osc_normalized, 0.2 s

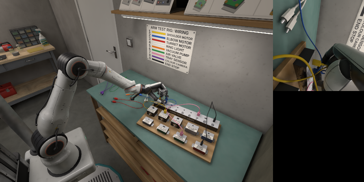R 773 6 74, 37 -80 -48, 92 40 4, 0, tips 24 53 154, 26 81 157, 9 64 89, -15 61 79, -32 59 72. Base. Camera 242 -526 731, 38 70 -60, 85 -52 -7

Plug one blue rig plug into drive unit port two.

[-0.008, 0.000, -0.011, 0.000, 0.000, 0.000, 1.00, 0.000, 0.000, 0.000, 0.000, 0.000, 0.000, 0.000, 0.000, 0.000, 0.000, 0.000, 0.000, 0.000, 0.000, 0.000, 0.000, 0.000, 0.000]
